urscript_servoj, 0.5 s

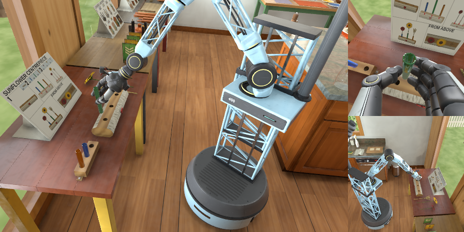R joints 58 34 16 114 17 -11 63, 625 -545 174, 53 -45 -72, -64 -77 0, 18, tips 0 -20 176, 30 16 178, 0 21 179, -30 15 178. Torso joints 503. Base. Camera 1142 337 881, -61 -48 -63, -66 75 7
servoj([1.0189, 0.5947, 0.2852, 1.9940, 0.3045, -0.2001, 1.1023])
rq_move(225)
set_thumb([0.000, -0.020, 0.176])
set_index([0.030, 0.016, 0.178])
set_middle([0.000, 0.021, 0.179])
set_ring([-0.030, 0.015, 0.178])
set_torso([0.503])
set_base([0.000, 0.000, 0.0000])

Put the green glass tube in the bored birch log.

servoj([1.2235, 0.6052, 0.3824, 1.9812, 0.1923, -0.1344, 1.0831])
rq_move(250)
set_thumb([0.000, -0.018, 0.174])
set_index([0.030, 0.017, 0.178])
set_middle([0.000, 0.017, 0.177])
set_base([0.000, 0.000, -0.0003])
